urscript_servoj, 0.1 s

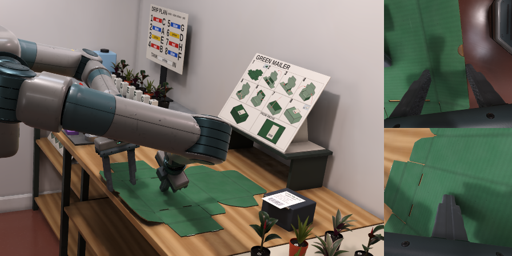R joints 81 27 -112 99 -112 23 -103, 615 47 18, 22 65 -73, 19 -76 -62, 0. L joints 79 28 -101 125 62 -85 11, 479 81 33, 18 1 -98, -98 -1 -18, 66. Torso joints 728. Base. Camera -158 -1354 721, 50 82 -29, 87 -49 11
servoj([1.4155, 0.4749, -1.9564, 1.7339, -1.9491, 0.3998, -1.8041]) # right
rq_move(255) # right
servoj([1.3749, 0.4867, -1.7670, 2.1790, 1.0834, -1.4791, 0.1909]) # left
rq_move(123) # left
set_torso([0.728])
set_base([0.000, 0.000, 0.0000])

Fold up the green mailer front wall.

servoj([1.4011, 0.4551, -1.9729, 1.7065, -1.9426, 0.4094, -1.8107]) # right
servoj([1.4103, 0.4922, -1.7227, 2.0903, 1.2230, -1.4573, 0.0865]) # left
rq_move(128) # left
set_torso([0.727])
